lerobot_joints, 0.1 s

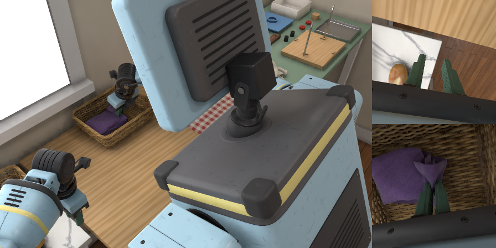R joints 114 17 -101 55 -100 62 -137, 721 -155 852, 36 1 -93, 0 -100 -1, 6. L joints 104 55 -78 119 84 -95 -26, 441 246 904, 0 0 -100, -100 -2 0, 30. Torso joints 400. Base. Camera -99 432 1687, 47 -57 -68, -77 -64 0
{"right_j1.pos": 113.6, "right_j2.pos": 16.6, "right_j3.pos": -100.6, "right_j4.pos": 54.8, "right_j5.pos": -100.2, "right_j6.pos": 62.1, "right_j7.pos": -137.0, "right_grip.pos": 6, "left_j1.pos": 104.0, "left_j2.pos": 54.8, "left_j3.pos": -77.7, "left_j4.pos": 119.2, "left_j5.pos": 84.0, "left_j6.pos": -94.8, "left_j7.pos": -25.8, "left_grip.pos": 27, "t1.pos": 400.3, "forward.pos": 0.0, "left.pos": 0.0, "turn_left.pos": 0.0}

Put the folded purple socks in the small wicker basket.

{"right_j1.pos": 112.5, "right_j2.pos": 17.0, "right_j3.pos": -100.3, "right_j4.pos": 53.3, "right_j5.pos": -99.1, "right_j6.pos": 62.1, "right_j7.pos": -139.3, "right_grip.pos": 4, "left_j1.pos": 104.1, "left_j2.pos": 54.8, "left_j3.pos": -77.7, "left_j4.pos": 119.2, "left_j5.pos": 84.0, "left_j6.pos": -94.8, "left_j7.pos": -25.8, "left_grip.pos": 27, "t1.pos": 400.3, "forward.pos": -0.1, "left.pos": -0.2, "turn_left.pos": 0.0}
